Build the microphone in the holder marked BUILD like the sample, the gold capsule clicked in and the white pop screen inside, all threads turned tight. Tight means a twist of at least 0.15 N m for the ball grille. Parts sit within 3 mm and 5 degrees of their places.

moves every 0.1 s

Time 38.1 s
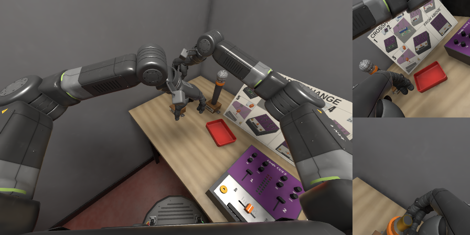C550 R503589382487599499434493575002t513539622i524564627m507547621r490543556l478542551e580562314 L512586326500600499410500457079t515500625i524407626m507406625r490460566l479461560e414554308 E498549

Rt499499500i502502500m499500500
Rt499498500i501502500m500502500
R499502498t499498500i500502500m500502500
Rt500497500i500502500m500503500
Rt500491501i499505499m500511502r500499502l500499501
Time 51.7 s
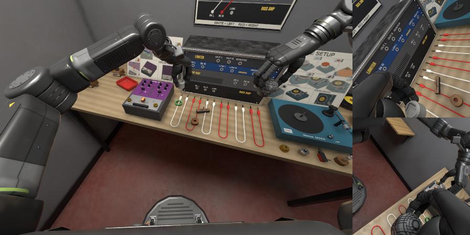C549 R576563337499600501401500488043t515518624i524576625m506576625r490543556l478542551e623555283 L505578362500600501422500437023t515474624i524436625m507436625r490457556l478458551e420551312 E498549

R495500503499500499500 B527514540
B534519550
B541523559
R498498501 B546526567
Lt502486496i499508498m499506498 B548528573
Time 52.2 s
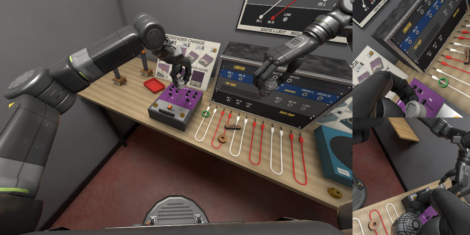C550 R576563337500600500401500488043t515518624i524576625m506576625r490543556l478542551e624555278 L505578362500600500423500437023t515474624i524436625m507436625r490457556l478458551e422551310 E498549

B551530578
B554531581
B555532583
B553531580
B552531579
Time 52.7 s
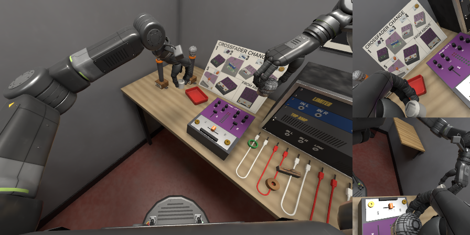C550 R576563337500600500401500488043t515518624i524576625m506576625r490543556l478542551e625555277 L505578362501600500422500437022t516473624i524436625m506436625r490457556l478458551e423551309 E498549

B549528573
B545526567
B539522559
B533518549
B526514539
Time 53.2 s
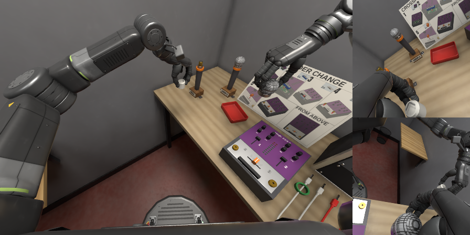C550 R577563336500600500401500488043t515518624i524576625m506576625r490543556l478542551e625555279 L506578361501600500423501437022t516473624i524437625m506436625r490457556l478458551e422550309 E498549

B519510528
Lt500487497m500507498 B511506516
L500498498 B506501506
B509496502
B520492504
